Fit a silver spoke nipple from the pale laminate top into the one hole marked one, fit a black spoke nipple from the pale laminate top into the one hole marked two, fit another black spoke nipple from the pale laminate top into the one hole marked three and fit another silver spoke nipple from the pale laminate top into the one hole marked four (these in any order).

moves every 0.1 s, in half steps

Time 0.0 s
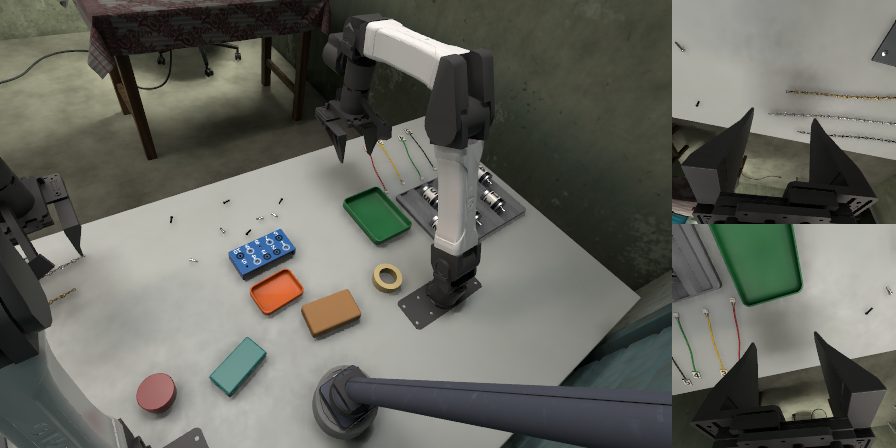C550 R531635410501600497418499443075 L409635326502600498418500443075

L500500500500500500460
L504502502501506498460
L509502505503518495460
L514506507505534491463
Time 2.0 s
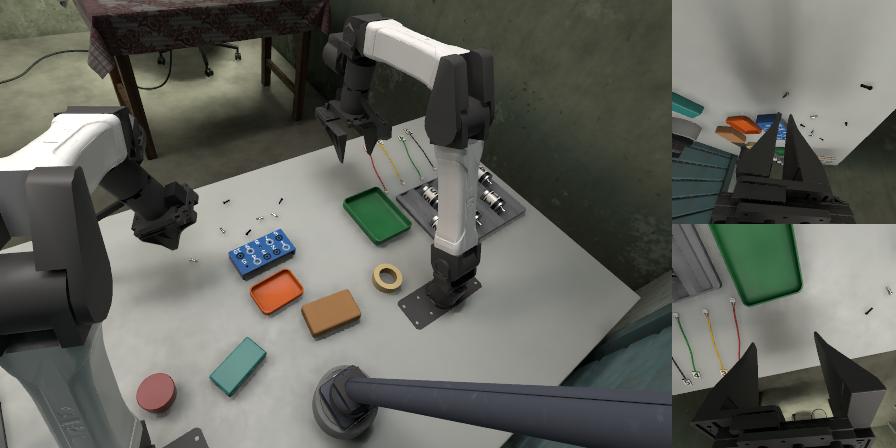C550 R531635410501600497418499443075 L447647346547588496491509599012

L543522518524552481500
L530520511517538484500
L520518506509522491500
L510514503503510495500
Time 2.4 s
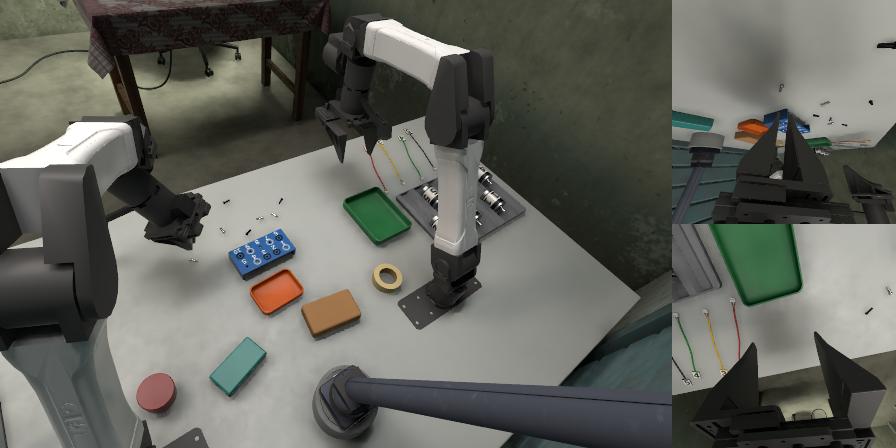C550 R531635410501600497418499443075 L452650348553584493513499599012

L504512500
L504510500
L504506500498502499500
hold
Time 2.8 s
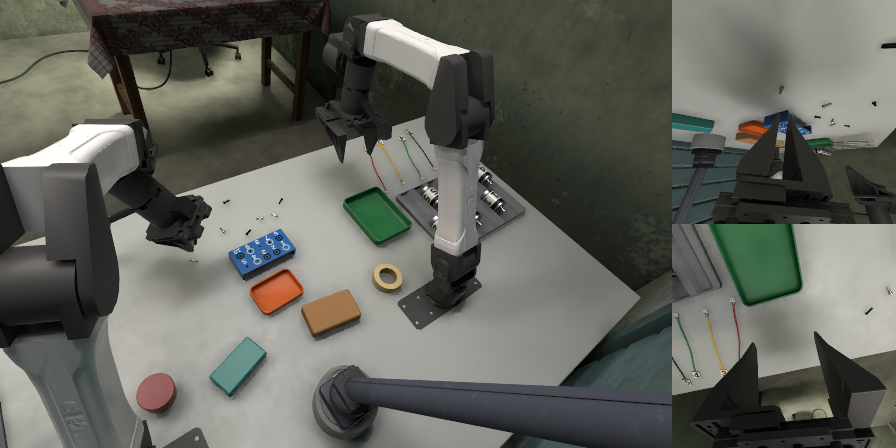C550 R531635410501600497418499443075 L452651348554584492514500599012

hold
L503502504500498500500
L503498511500490504500
L502498522500478509500
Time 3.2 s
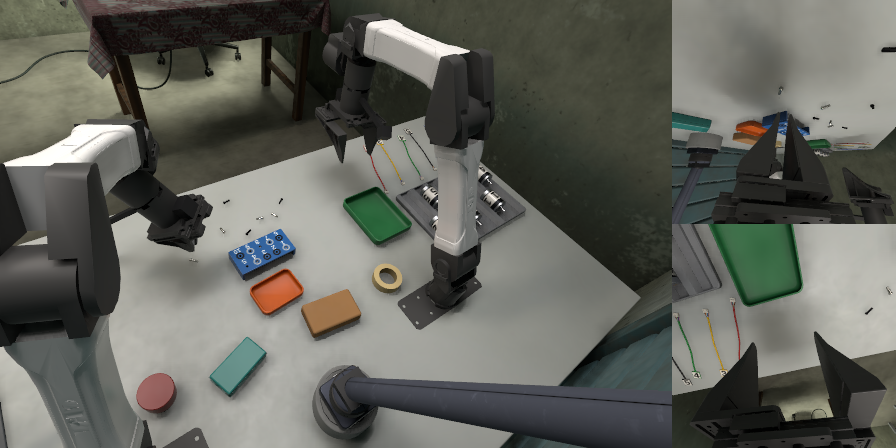C550 R531635410501600497418499443075 L453652349553585494510501600012

L505498546501462514500
L508498570503446515500
L517496597508440511500
L522498613511438506500
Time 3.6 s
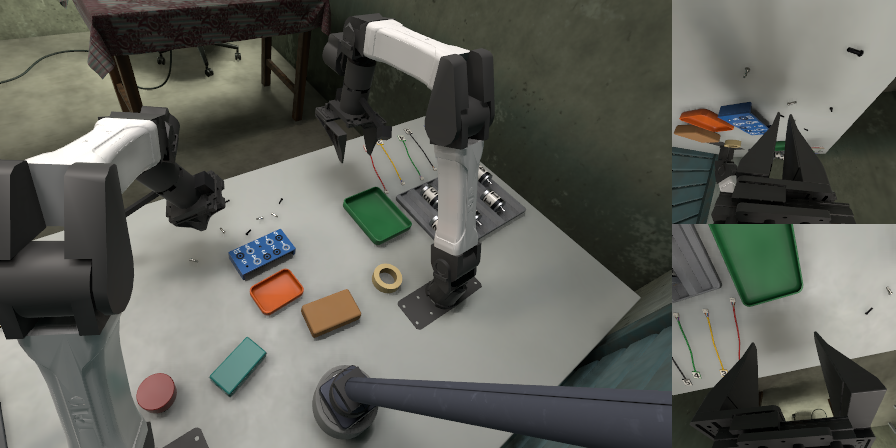C550 R531635410501600497418499443075 L455651363545588514474498597012

L524510614509436500500
L523520607507434495500
L520528592504438488500
L515528574502446488500
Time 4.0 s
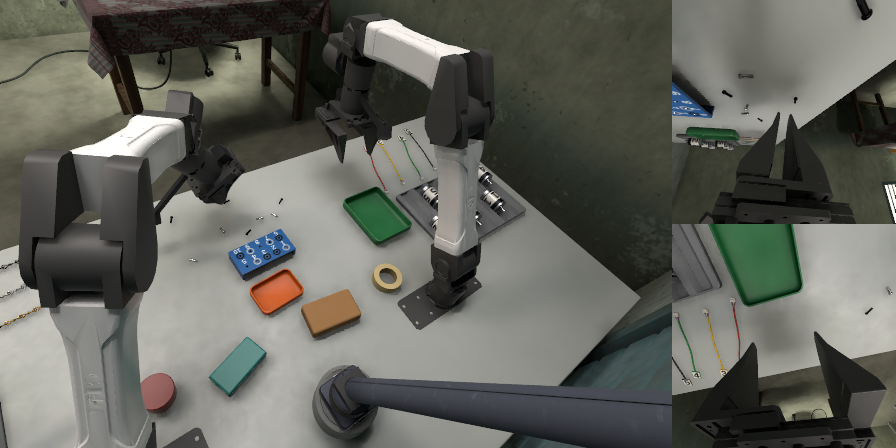C550 R531635410501600497418499443075 L459655383538586535436497576012

L509524552500462491500
L505520530500478496500
L503514515
L503510506500496500500
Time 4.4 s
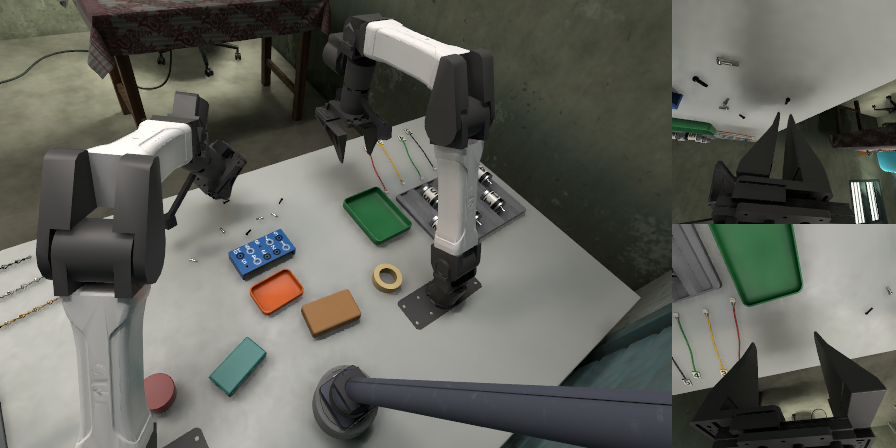C550 R531635410501600497418499443075 L460658388536584540426500567012

hold
hold
hold
L497516501496500503500
L494524499495498504500
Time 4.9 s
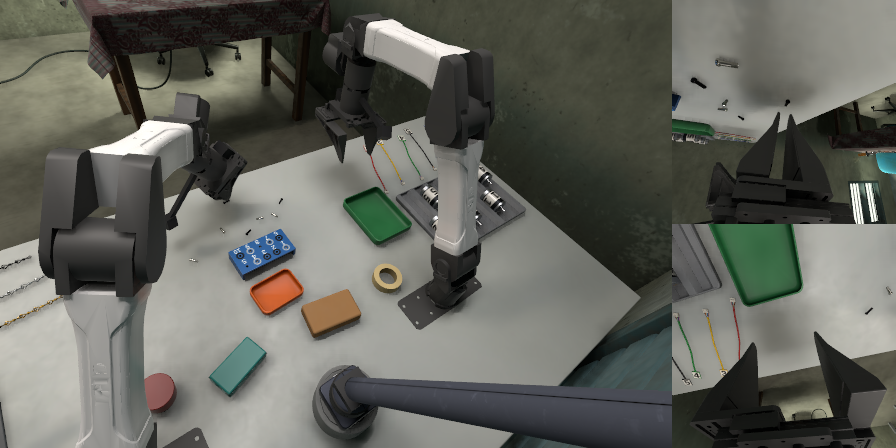C550 R531635410501600497418499443075 L460658388535585540425500566012

L495526497494498503500
L496520495
L500518496496500503500
L501516498496500503500
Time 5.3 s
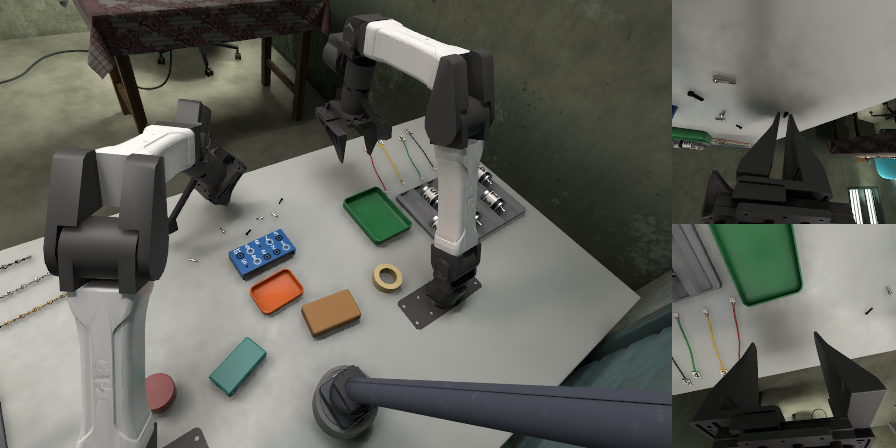C550 R531635410501600497418499443075 L459662387533586538425500566012

L496514498
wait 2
L500504500
L502500501500500500495
L499498502
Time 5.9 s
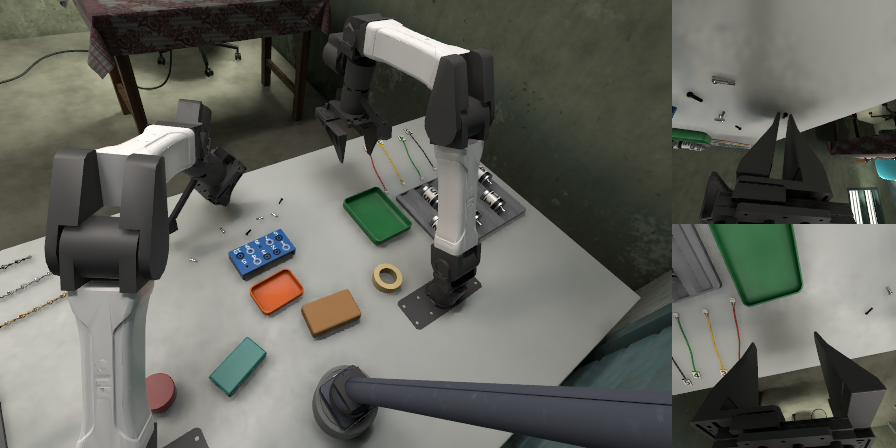C550 R531635410501600497418499443075 L459662387533587537425500566012

hold
L504502500500500500497
hold
L499500502500500500500
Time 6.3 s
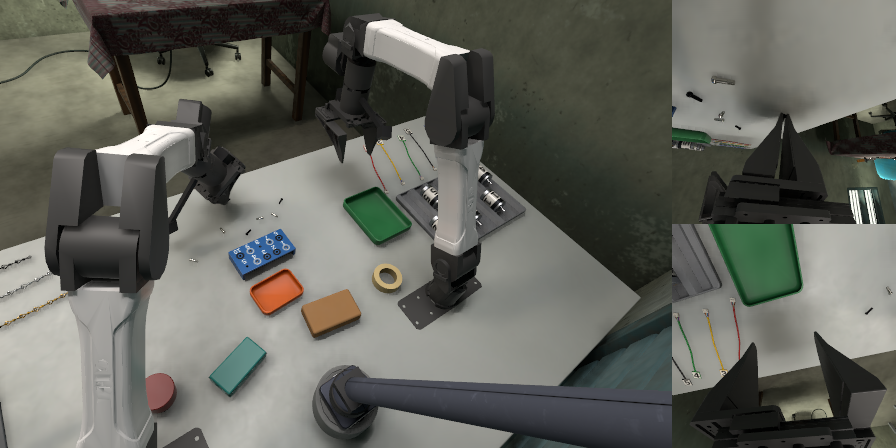C550 R531635410501600497418499443075 L459662387533587538424500565004

L499498502
L503482504504500500500
L501468507508500502500
L503464508508502502500
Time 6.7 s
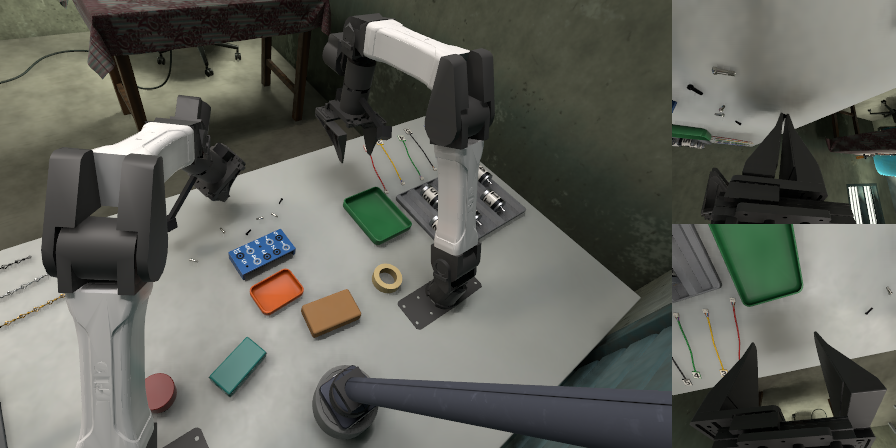C550 R531635410501600497418499443075 L459659388533586540424499565004

L496468507506500501500
L498476504
L503484504504500500500
hold
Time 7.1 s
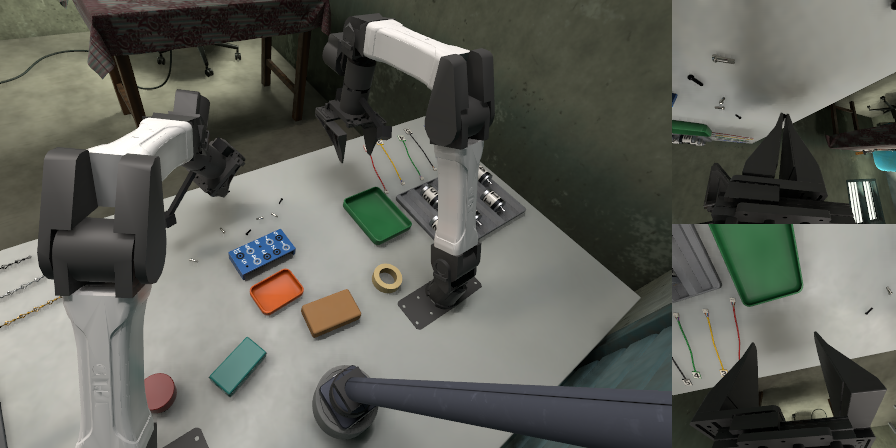C550 R531635410501600497418499443075 L459657388532585541424498565004

L504490502
L503490499
L498482499499492493500
L502474496496482486500
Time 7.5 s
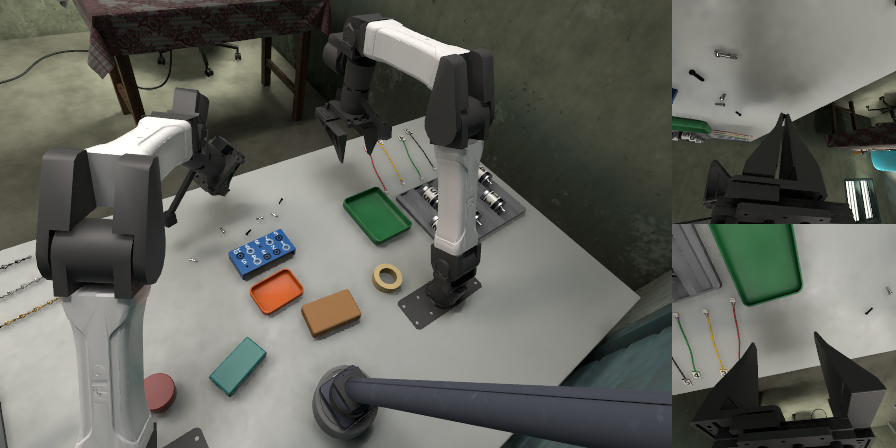C550 R531635410501600497418499443075 L459655388534585542422500563004

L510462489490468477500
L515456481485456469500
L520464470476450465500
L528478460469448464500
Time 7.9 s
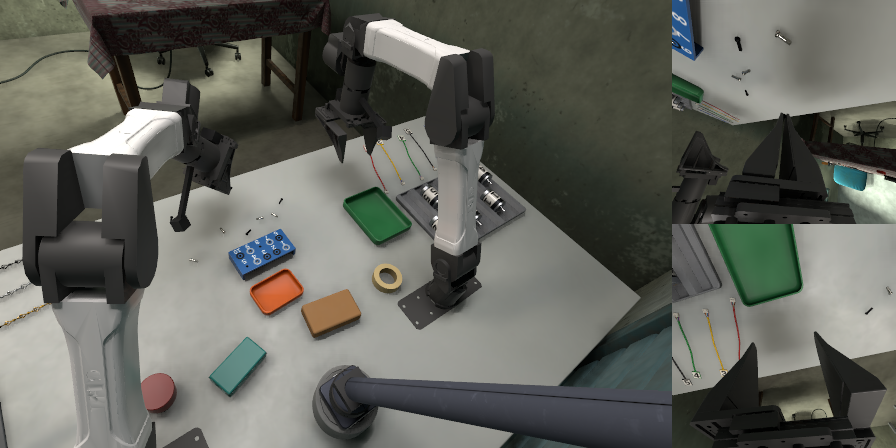C550 R531635410501600497418499443075 L462650384538583541410524536004

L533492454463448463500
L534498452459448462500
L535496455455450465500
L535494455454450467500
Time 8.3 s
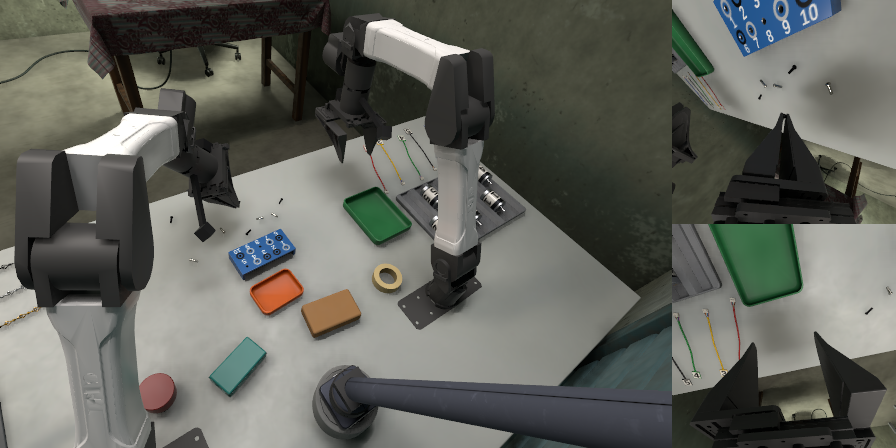C550 R531635410501600497418499443075 L468650376545583533412548499004

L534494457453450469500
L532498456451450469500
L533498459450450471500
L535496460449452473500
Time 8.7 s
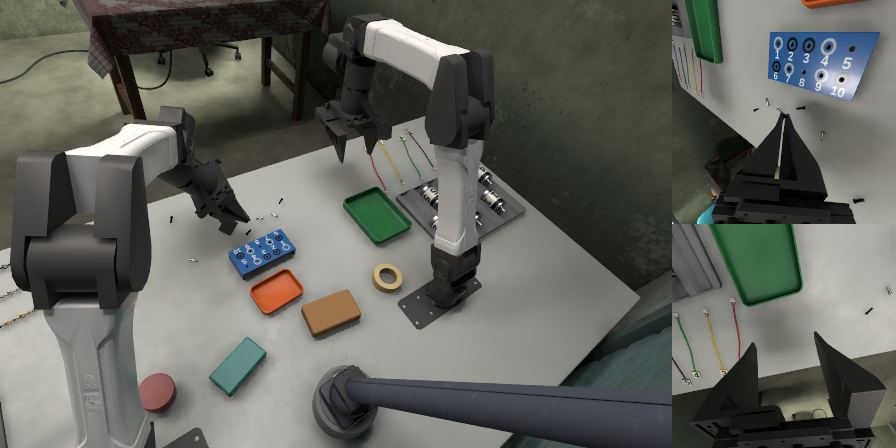C550 R531635410501600497418499443075 L476650367553582520434555449004

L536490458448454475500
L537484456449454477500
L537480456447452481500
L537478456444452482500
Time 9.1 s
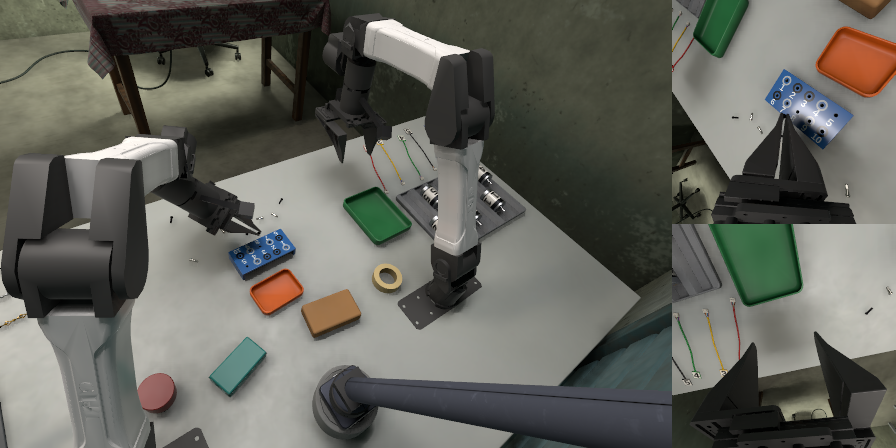C550 R531635410501600497418499443075 L482648358560580509463537415004

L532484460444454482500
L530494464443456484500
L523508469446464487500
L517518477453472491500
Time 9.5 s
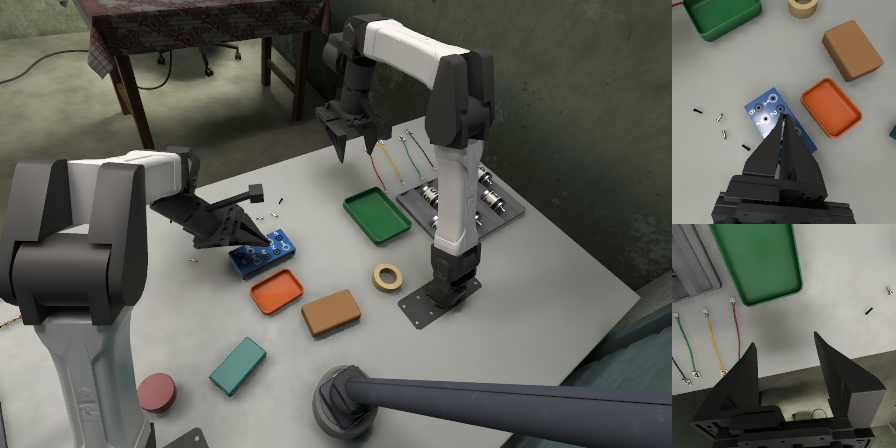C550 R531635410501600497418499443075 L487648352566575497491505401004

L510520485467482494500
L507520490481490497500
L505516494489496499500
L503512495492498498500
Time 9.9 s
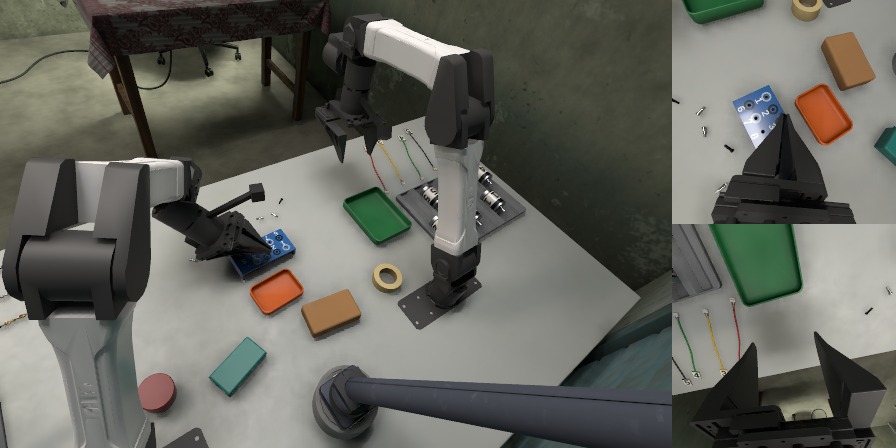C550 R531635410501600497418499443075 L488651351567574494497494400004

hold
hold
hold
L499510502501500503500
L495518504501498507500
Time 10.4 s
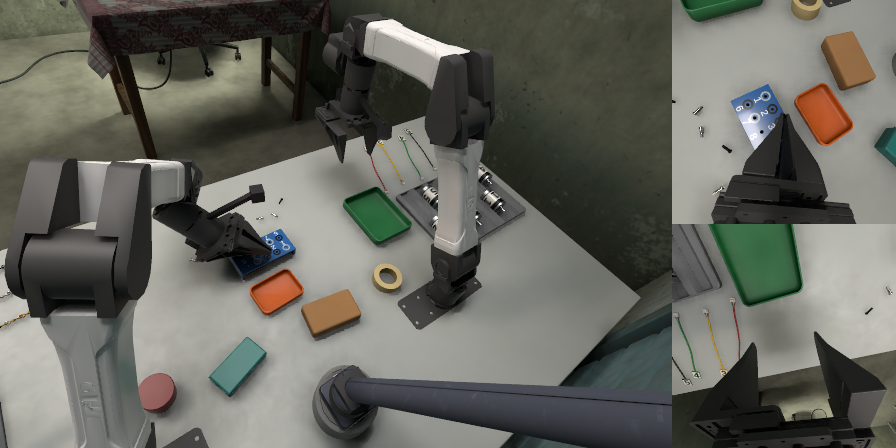C550 R531635410501600497418499443075 L488652351567574493497493400004

L494524503497498505500
L496524498494500503500
L499526493494502503500
L493528492494502508500
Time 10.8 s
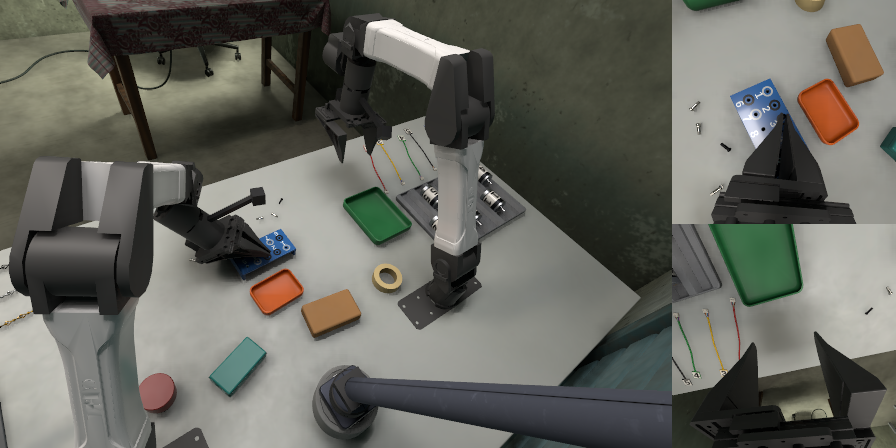C550 R531635410501600497418499443075 L487654351566575493498492400004

L492530489
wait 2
L498510495495498504500
L501494503499496502500
L501496503497494501500
